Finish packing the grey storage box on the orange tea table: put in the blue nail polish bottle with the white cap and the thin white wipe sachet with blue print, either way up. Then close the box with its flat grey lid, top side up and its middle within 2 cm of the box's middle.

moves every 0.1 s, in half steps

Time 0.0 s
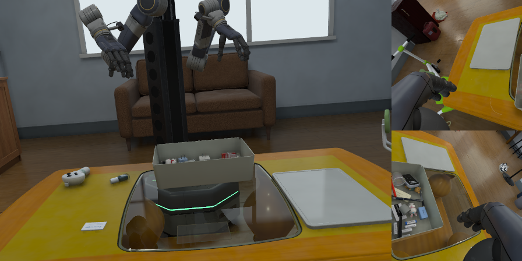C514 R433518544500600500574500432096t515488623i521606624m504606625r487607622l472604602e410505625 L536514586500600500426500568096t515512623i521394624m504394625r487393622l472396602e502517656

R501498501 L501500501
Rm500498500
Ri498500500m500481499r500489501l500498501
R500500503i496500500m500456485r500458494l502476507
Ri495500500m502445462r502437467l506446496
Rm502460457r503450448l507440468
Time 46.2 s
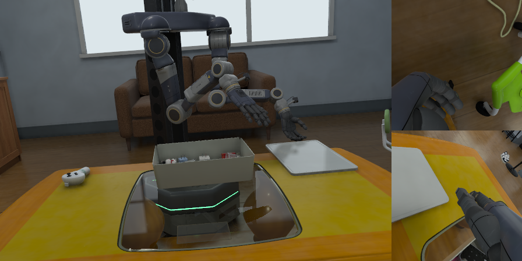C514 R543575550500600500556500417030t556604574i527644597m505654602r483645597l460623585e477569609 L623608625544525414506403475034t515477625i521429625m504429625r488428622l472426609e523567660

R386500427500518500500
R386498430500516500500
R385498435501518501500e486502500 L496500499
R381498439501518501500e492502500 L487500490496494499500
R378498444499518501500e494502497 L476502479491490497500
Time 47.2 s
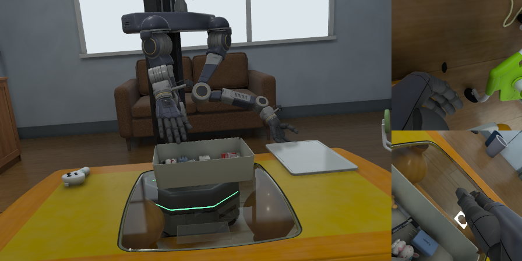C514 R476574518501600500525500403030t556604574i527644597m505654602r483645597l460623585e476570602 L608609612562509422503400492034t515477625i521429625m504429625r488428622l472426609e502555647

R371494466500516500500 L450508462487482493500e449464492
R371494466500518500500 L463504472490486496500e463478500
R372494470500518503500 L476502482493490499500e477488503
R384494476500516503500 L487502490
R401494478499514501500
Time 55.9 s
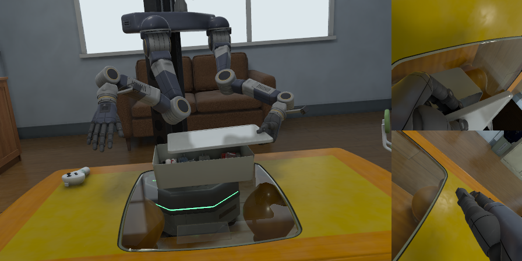C514 R429572506500600500504500400030t556604574i527644597m505654602r483645597l460623585e478560570 L552578528431481430509402518000t516460624i522448625m506447625r488449621l473450609e534541623

L487502493501506501500
hold
L500496503
hold
L500498503500500503500
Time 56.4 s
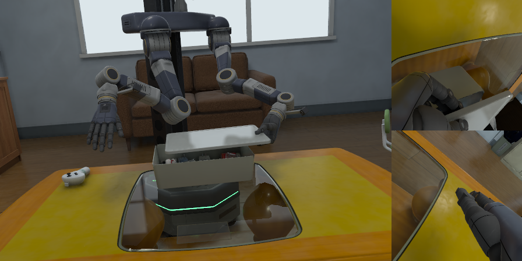C514 R429572506500600500504500400030t556604574i527644597m505654602r483645597l460623585e478560570 L551578528430481431509402517000t516460624i522448625m506447625r488449621l473450609e536540622

hold
hold
L499496501
hold
L499496501
L499496501
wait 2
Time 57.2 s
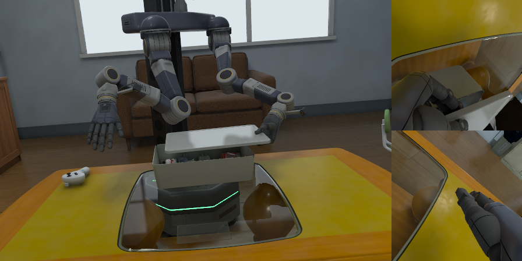C514 R429572506500600500504500400030t556604574i527644597m505654602r483645597l460623585e478560570 L551578528430481431510402517000t516460624i522448625m506447625r488449621l473450609e536540622

hold
L500516506
L500534506500498503500
L500534506501498504500
L500526506
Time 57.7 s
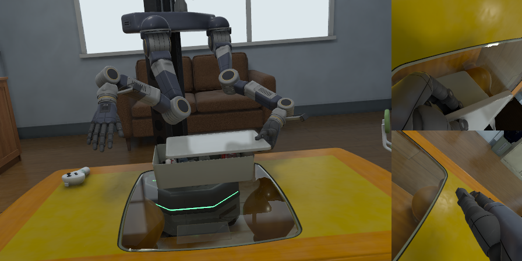C514 R429572506500600500504500400030t556604574i527644597m505654602r483645597l460623585e478560570 L551585528431480430511402517000t516460624i522448625m506448625r488449621l473450609e538541623

L499520504
L500516503500500500500t502470485i498514494m499507497r501505497
Lt500489496i499505498m499502499r500502499
Lt500501500i501499500m500499500r500499500l500499500
L500498503t500502500i501498500m501498500r500498500l500498500
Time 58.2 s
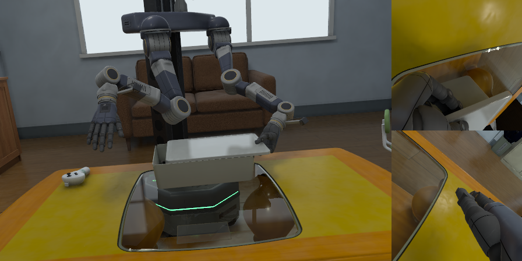C514 R429572506500600500504500400030t556604574i527644597m505654602r483645597l460623585e478560570 L551588528431481431511402517001t516462625i521446625m505446625r488448621l473450609e540542624

Lt500502500i501497500m501497500r500496500l500496500
Lt500503500i500496500m501496500r500496500l500495500
Lt500511500i500487500m500488500r500488500l499484501
Lt499514500i500485500m499486500r500484500l498482501
Lm498488500l500486500
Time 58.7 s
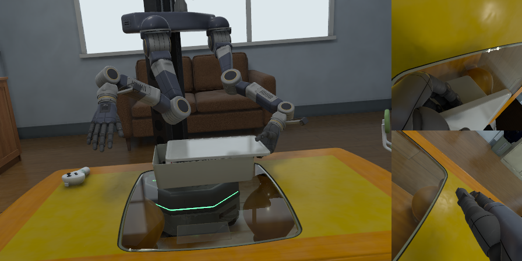C514 R429572506500600500504500400030t556604574i527644597m505654602r483645597l460623585e478560570 L551588528431480431511402517027t516474625i522431625m505432625r488433621l472432610e540542624

Lt499506500r500493500l501492500
Li499499500
Ll500498500
L501498501
L516500504
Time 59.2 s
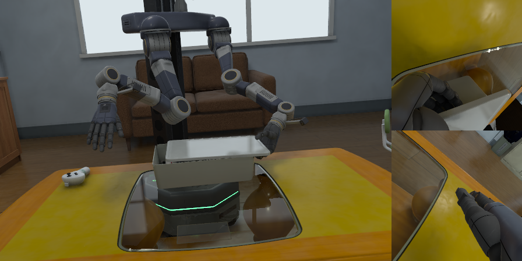C514 R429572506500600500504500400030t556604574i527644597m505654602r483645597l460623585e478560570 L551588528431480431511402517034t515478625i521429625m504429625r488429621l473426609e541542624

L531502505500498500500
L540504508500494500500
L544502510500490500500
L545500514500486500500
L540498517500482500500
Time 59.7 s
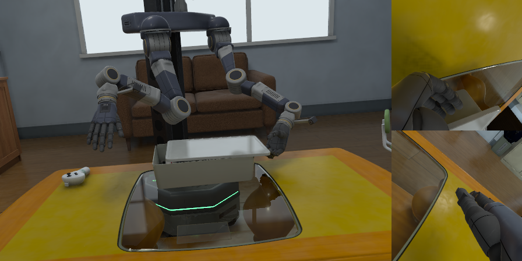C514 R429572506500600500504500400030t556604574i527644597m505654602r483645597l460623585e478560570 L563589531437481424510402517034t515478625i521429625m504429625r488429621l473426609e546542625

L528498514500484500500
L518498510500490500500
hold
L503498503500498500500
hold
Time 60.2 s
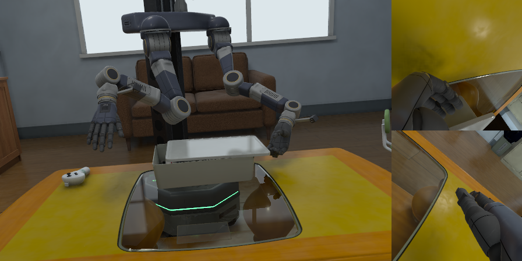C514 R429572506500600500504500400030t556604574i527644597m505654602r483645597l460623585e478560570 L567589532443481420508402517034t515478625i521429625m504429625r488429621l473426609e542544626

L499498501
L499496501
L499486496
L497476489
L496470487
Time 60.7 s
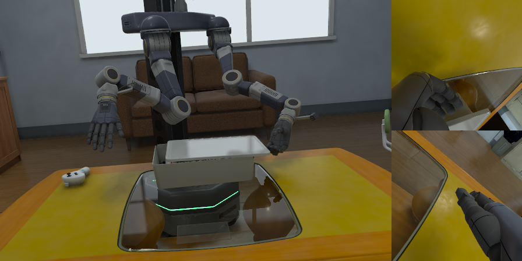C514 R429572506500600500504500400030t556604574i527644597m505654602r483645597l460623585e478560570 L567585530443481420508402517034t515478625i521429625m504429625r488429621l473426609e541543625

L493470487
L487476490
L480486495
L475492497e476498496
L472496500
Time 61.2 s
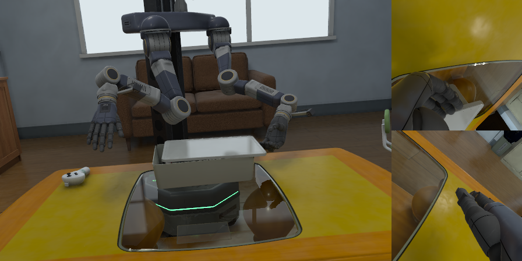C514 R429572506500600500504500400030t556604574i527644597m505654602r483645597l460623585e478560570 L562581528443481420508402517034t515478625i521429625m504429625r488429621l473426609e537542624

L472498500
L472500500
L472498500
L470498502
L472498500
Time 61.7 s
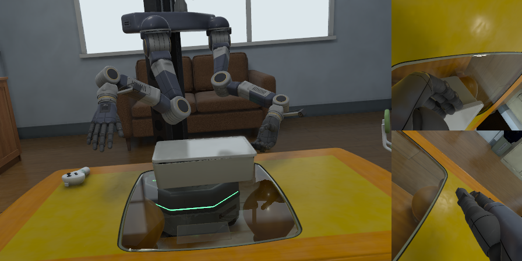C514 R429572506500600500504500400030t556604574i527644597m505654602r483645597l460623585e478560570 L554581527443481420508402517034t515478625i521429625m504429625r488429621l473426609e529543625

L477498500
L487498502
L493498501
L496498501
Ll497500500
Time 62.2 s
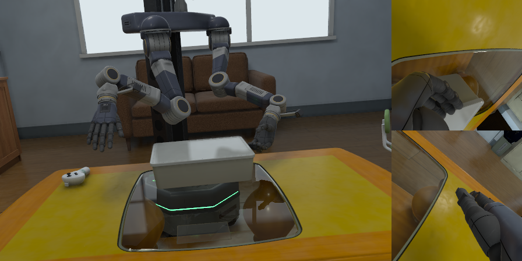C514 R429572506500600500504500400030t556604574i527644597m505654602r483645597l460623585e478560570 L552581527443481420508402517034t515478625i521429625m504429625r488429621l474426609e527544625

hold
hold
Ll497499500
hold
L501498501
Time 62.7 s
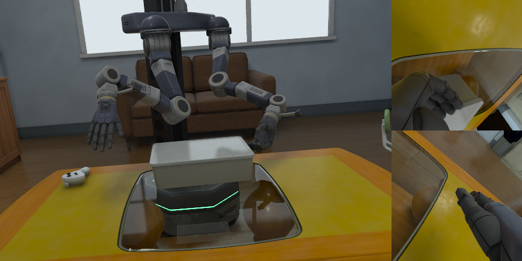C514 R429572506500600500504500400030t556604574i527644597m505654602r483645597l460623585e478560570 L552581527443481420508402517034t515478625i521429625m504429625r488429621l473426609e527544625

L514498503l497500500
L534494505t500504500i500496500m500496500r500495500l497496500
L555484507t500513500i500487500m500488500r500487500l500488500
L567476506t500519500i500481500m500482500r500481500l501485500
L568466508l502489500
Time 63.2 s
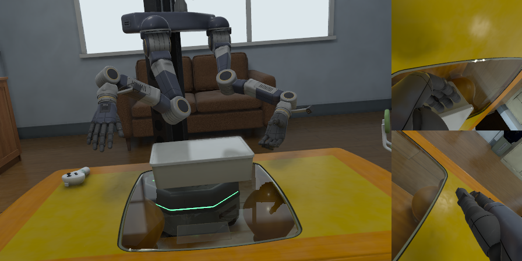C514 R429572506500600500504500400030t556604574i527644597m505654602r483645597l460623585e478560570 L564577528443481420508402517064t515492625i521413625m504414625r488413622l471411609e535542623

L562460508m500492500l502496499
L548466505l501497499
L533476504
L516488504
hold
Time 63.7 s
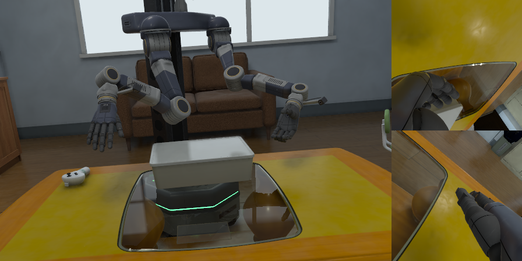C514 R429572506500600500504500400030t556604574i527644597m505654602r483645597l460623585e478560570 L574571529443481420508402517073t515497625i521409625m504409625r488409621l472407608e543538622

hold
hold
hold
L501500501
hold
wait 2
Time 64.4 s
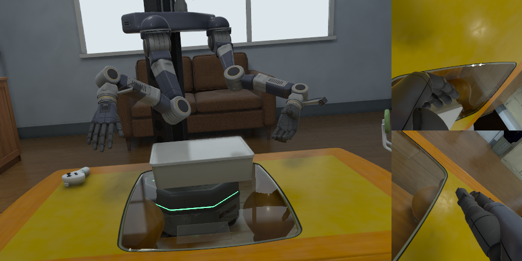C514 R429572506500600500504500400030t556604574i527644597m505654602r483645597l460623585e478560570 L574571529443481420508402517073t515497625i521409625m504409625r488409621l472407608e544538622

hold
hold
hold
hold
hold
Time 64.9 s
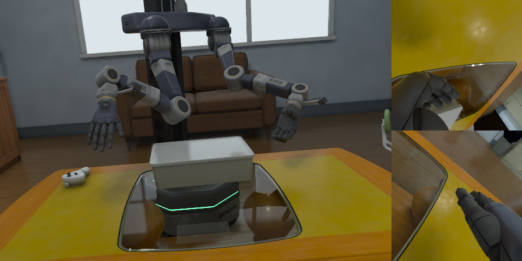C514 R429572506500600500504500400030t556604574i527644597m505654602r483645597l460623585e478560570 L574571529443481420508402517073t515497625i521409625m504409625r488409621l472407608e544538622

done
